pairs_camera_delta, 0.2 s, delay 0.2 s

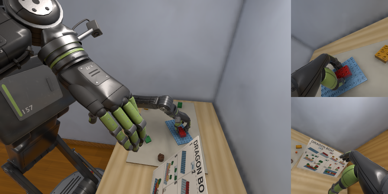R -62 61 297, 1 84 54, 91 22 -35, 96, tips 15 -12 123, 21 106 124, 4 106 125, -13 107 122, -28 104 102. L 203 189 821, 1 85 53, -96 15 -23, 26, tips 15 -26 124, 24 -66 126, 6 -67 125, -10 -42 56, -22 -42 51. Base. Camera 648, -1 -84 -54

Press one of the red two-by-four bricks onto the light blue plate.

R: position x=+0 y=+0 z=+0 rotation rx=+0.0 ry=+0.0 rz=+0.0 | L: position x=+1 y=+2 z=+1 rotation rx=+0.0 ry=-1.7 rz=-1.0 grip=-15 thumb thumb_x=+4 thumb_y=-31 thumb_z=-12 index index_x=-2 index_y=+18 index_z=-6 middle middle_x=-1 middle_y=+14 middle_z=-6 ring ring_x=+0 ring_y=+0 ring_z=+0 little little_x=+1 little_y=+1 little_z=+1 | base forward=+0 left=+0 turn_left=+0.0
